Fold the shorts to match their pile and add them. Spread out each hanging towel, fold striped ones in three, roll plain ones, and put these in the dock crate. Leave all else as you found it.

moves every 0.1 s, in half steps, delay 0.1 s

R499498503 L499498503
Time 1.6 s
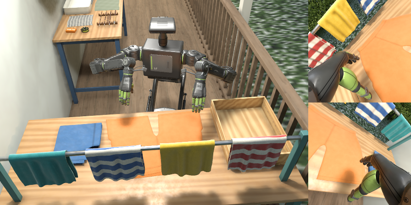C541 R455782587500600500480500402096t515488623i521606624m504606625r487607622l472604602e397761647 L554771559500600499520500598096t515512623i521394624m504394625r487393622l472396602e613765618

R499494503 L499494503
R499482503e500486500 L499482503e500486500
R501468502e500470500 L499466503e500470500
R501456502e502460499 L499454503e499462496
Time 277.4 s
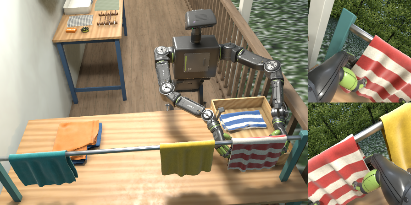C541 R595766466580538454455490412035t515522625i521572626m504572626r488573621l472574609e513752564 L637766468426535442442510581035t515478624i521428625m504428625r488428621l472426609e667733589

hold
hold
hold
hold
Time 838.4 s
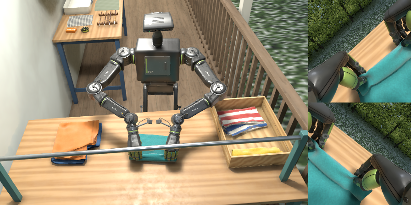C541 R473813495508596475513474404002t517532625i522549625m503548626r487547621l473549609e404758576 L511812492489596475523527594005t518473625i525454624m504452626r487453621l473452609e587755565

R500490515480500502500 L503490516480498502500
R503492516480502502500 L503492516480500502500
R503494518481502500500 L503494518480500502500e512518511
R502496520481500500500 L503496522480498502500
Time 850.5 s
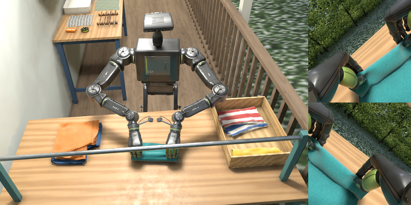C541 R474811497508593465512464407002t517531624i517549625m505547626r487548622l472549610e403764579 L512810494489593466521535591004t517469624i518449625m503451626r487453621l472451609e590760568

R500496521479500500500 L503496522478500503500
R501496525478500503500 L502496527478498503500e514524517
R503498530478502503500e491522518 L503496530479498500500
R502500535479502500500 L504498534479498500500
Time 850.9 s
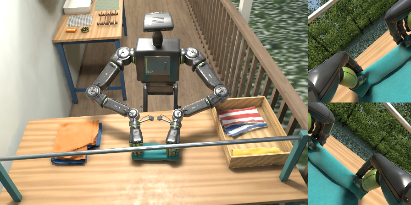C541 R475810501507587451511450414002t517531624i517549625m505547626r487548622l472549610e401769583 L512809499488587452520550584004t517469624i518449626m503451626r487453621l472451609e594765572

R502504541479500500500 L504504541479500500500
R504510545479500500500 L504510545477500501500
R504514547482502502500 L504514547482498502500
R502518547486502502500 L502518547486498502500
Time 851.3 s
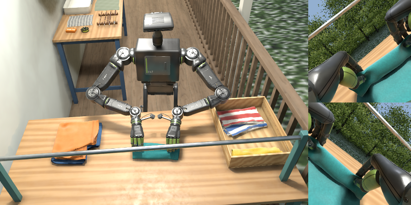C541 R475812510507578438511438422002t517531623i517549625m505548626r487548622l472549610e399777589 L513811508487578439519562576004t517469624i518449626m503451626r487453621l472451609e597773577

R502518539492500500500e497518518 L502516539492500500500e505518515
R501516529494500500500e497510511 L503516529496500499500e503510510
R500508515e500506506 L500508515e501506504
L500504506498500501500e501504502
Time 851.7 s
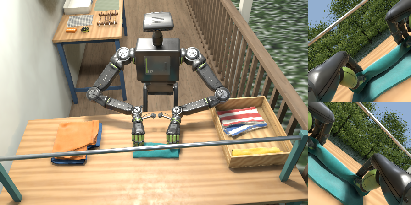C541 R476815516506575434511434426002t517531623i517549625m505548626r487547622l472549610e398780592 L513814514487576436518566573004t517469624i518449626m503451627r487453621l472451609e597776580

hold
L503498501
hold
R499500504502500499500t501519494m500493496 L501498502502500499500t500479493r500499500
R500504506511498501500t500511497i503494498m499501498r499507501l499506501 L504504505510502499500t499487496i502507497m501499498r500492501l498493501
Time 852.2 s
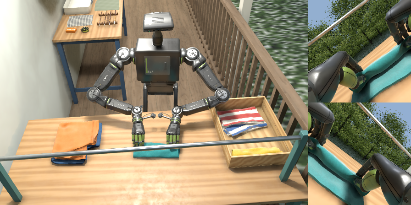C541 R476815516506575434511434425002t517531623i517549625m505548626r487547622l472549610e398780592 L514814514487575436518566573004t517469624i518449626m503451627r487453621l472451609e597776580

R500508508517498501500t499498500i503509501m499513500r499521502l498517501 L504506507516502499500t498501499i503489501m501488500r499483501l498483501
R500506508521498500500t498490501i502520500m499524501r499521500l500525500 L504504507520502498500t498510500i502485499m501479499r500477501l501480500
R500502508523498499500t498488501i502523500m499519500r501514499l501519499 L502500506522502497500t497512501i501481500r501484500l501484499
R499496504521498500500i502521498m499517498r501508498l502509499 L501494504520502498500t498512501i500484499m501485499r501491499l501491499
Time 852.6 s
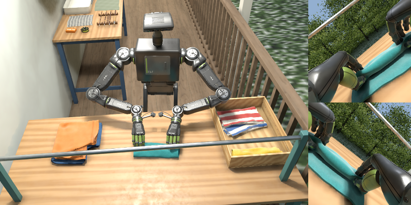C541 R476817518507583445512445418021t516526624i520562626m504564627r486567623l471569611e397777591 L514816515487583446520556581021t516473624i521438626m504436626r487434622l471433610e599772579

R501494502520498498500t499496500i502514498m500510498r501506499l501504499 L499494503521502500500t499504501i500492500m500494500r501495499l501493499
R501492502520500498500i500504500m500503500 L499492503521502500500m500498500l501496500
R499492503521500500500t500501500i499497501m500499501 L501494504521500500500t500499500i500501500r500498500
R499492504521498500500m500497500e499470484 L501492504520500498500e500470485
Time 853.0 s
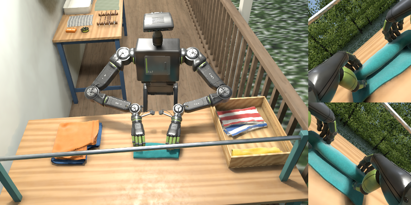C541 R476817518508591459512458410042t515520624i522578625m504576625r487573622l472575609e397773589 L514815516487591460522542588039t515480625i521426625m504427626r488427621l472425609e599768577

R499492503521498500500m500498500 L501492502520502498500
R499492503521498500500i500498500 L501492502523502499500
R501492502523500499500 L501492504523502499500
R497486503523500499500 L500486506520502498500
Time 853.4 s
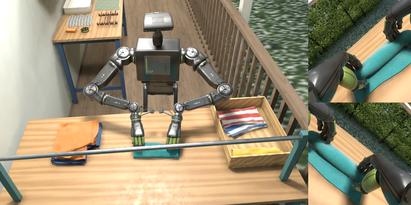C541 R476816519509596474513473405037t515521624i521573625m504573625r487574622l472576609e397767585 L515814516488596475523527594038t515480625i521427625m504427625r488427621l472425609e599762574

R494480502521498500500 L499482504520500498500
R494474495520498498500 L499476498520500498500
R498470488520500498500 L499472490521500500500
R500474479521500500500 L498474480521502500500
